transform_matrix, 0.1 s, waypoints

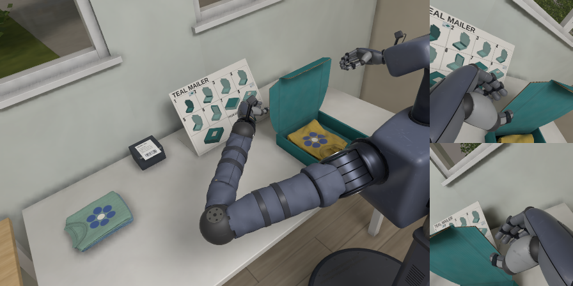R 561 -240 266, 12 94 -32, 99 -8 13, 24, tips 15 27 125, 21 66 125, 4 66 126, -13 67 122, -27 69 109. L 502 195 266, 23 -91 -35, -97 -23 -6, 24, tips 15 -27 125, 21 -67 125, 4 -67 125, -13 -67 122, -27 -69 109. Base. Camera -322 664 902, 74 -24 -63, -41 -90 -14
right matrix: -0.093 0.988 0.122 0.561 0.334 -0.085 0.939 -0.240 0.938 0.128 -0.322 0.266; gripper: 0.024; thumb: 0.015 0.027 0.125; index: 0.021 0.066 0.125; middle: 0.004 0.066 0.126; ring: -0.013 0.067 0.122; little: -0.027 0.069 0.109
left matrix: 0.021 -0.972 0.235 0.502 -0.353 -0.227 -0.908 0.195 0.935 -0.063 -0.348 0.266; gripper: 0.024; thumb: 0.015 -0.027 0.125; index: 0.021 -0.067 0.125; middle: 0.004 -0.067 0.125; ring: -0.013 -0.067 0.122; little: -0.027 -0.069 0.109
base: 0.000 0.000 0.000

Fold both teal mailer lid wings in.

right matrix: -0.051 0.995 0.083 0.567 0.302 -0.064 0.951 -0.237 0.952 0.074 -0.297 0.269; gripper: 0.025; index: 0.021 0.067 0.125; middle: 0.005 0.067 0.125
left matrix: 0.046 -0.964 0.263 0.506 -0.315 -0.264 -0.912 0.193 0.948 -0.041 -0.315 0.265; gripper: 0.025; thumb: 0.015 -0.026 0.125; middle: 0.004 -0.068 0.125; little: -0.027 -0.068 0.109
